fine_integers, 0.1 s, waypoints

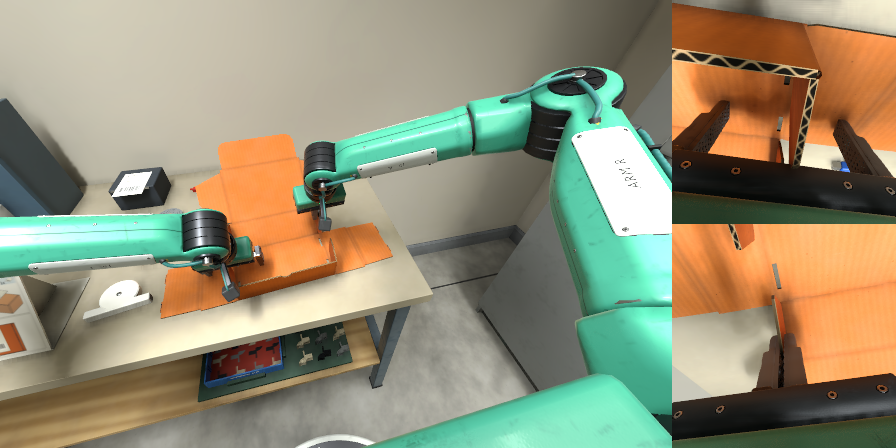R 651 -93 71, 40 2 -91, -8 100 -1, 2. L 574 121 18, 42 1 -91, -3 100 0, 110. Base. Camera 134 -20 528, 71 -17 -69, -23 -97 0
65146,-9321,7125,-1123,27239,111,242,57447,12108,1797,-436,27099,51,10958,0,0,0

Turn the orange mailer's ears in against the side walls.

64209,-9351,7089,-1188,26107,162,0,57210,12325,3,-604,26912,378,10950,-11,-7,5
